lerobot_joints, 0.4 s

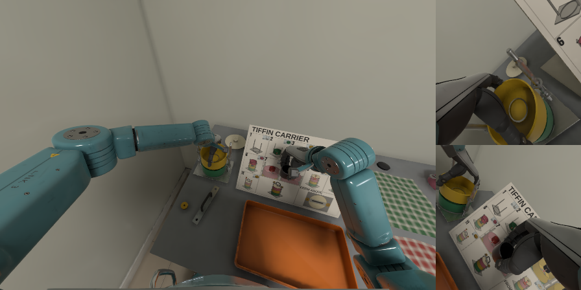R joints 19 26 -10 135 19 -105 25, 425 -241 202, 0 0 -100, 100 0 0, 37, tips 15 19 124, 21 71 125, 4 70 125. L joints 81 13 -99 74 50 -55 60, 575 17 113, -6 3 -100, -96 27 7, 96, tips 16 24 117, 21 -110 120, 4 -109 125. Torso joints 350. Base. Head 0 46. Camera 134 0 628, 69 0 -72, 0 -100 0
{"right_j1.pos": 18.7, "right_j2.pos": 25.5, "right_j3.pos": -10.1, "right_j4.pos": 134.7, "right_j5.pos": 19.1, "right_j6.pos": -104.6, "right_j7.pos": 25.4, "right_grip.pos": 38, "right_thumb_x.pos": 14.7, "right_thumb_y.pos": 18.8, "right_thumb_z.pos": 124.3, "right_index_x.pos": 20.6, "right_index_y.pos": 70.6, "right_index_z.pos": 125.4, "right_middle_x.pos": 4.0, "right_middle_y.pos": 70.3, "right_middle_z.pos": 125.4, "left_j1.pos": 81.3, "left_j2.pos": 12.9, "left_j3.pos": -98.7, "left_j4.pos": 73.6, "left_j5.pos": 49.8, "left_j6.pos": -55.5, "left_j7.pos": 60.1, "left_grip.pos": 100, "left_thumb_x.pos": 16.0, "left_thumb_y.pos": 24.1, "left_thumb_z.pos": 117.0, "left_index_x.pos": 21.5, "left_index_y.pos": -110.4, "left_index_z.pos": 120.0, "left_middle_x.pos": 4.2, "left_middle_y.pos": -109.3, "left_middle_z.pos": 124.8, "t1.pos": 350.4, "forward.pos": 0.0, "left.pos": 0.0, "turn_left.pos": 0.0, "pan.pos": 0.1, "tilt.pos": 46.0}

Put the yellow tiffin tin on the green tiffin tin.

{"right_j1.pos": 18.6, "right_j2.pos": 25.5, "right_j3.pos": -10.1, "right_j4.pos": 134.8, "right_j5.pos": 19.2, "right_j6.pos": -104.6, "right_j7.pos": 25.4, "right_grip.pos": 22, "right_thumb_x.pos": 15.4, "right_thumb_y.pos": 35.8, "right_thumb_z.pos": 121.3, "right_index_x.pos": 20.7, "right_index_y.pos": 60.4, "right_index_z.pos": 123.2, "right_middle_x.pos": 5.2, "right_middle_y.pos": 64.6, "right_middle_z.pos": 123.5, "left_j1.pos": 80.7, "left_j2.pos": 12.5, "left_j3.pos": -98.9, "left_j4.pos": 73.0, "left_j5.pos": 49.3, "left_j6.pos": -55.0, "left_j7.pos": 60.1, "left_grip.pos": 100, "left_thumb_x.pos": 13.7, "left_thumb_y.pos": 7.1, "left_thumb_z.pos": 122.0, "left_index_x.pos": 19.7, "left_index_y.pos": -89.7, "left_index_z.pos": 125.0, "left_middle_x.pos": 5.2, "left_middle_y.pos": -89.6, "left_middle_z.pos": 126.7, "t1.pos": 350.5, "forward.pos": 0.0, "left.pos": 0.0, "turn_left.pos": 0.0, "pan.pos": 0.2, "tilt.pos": 45.9}
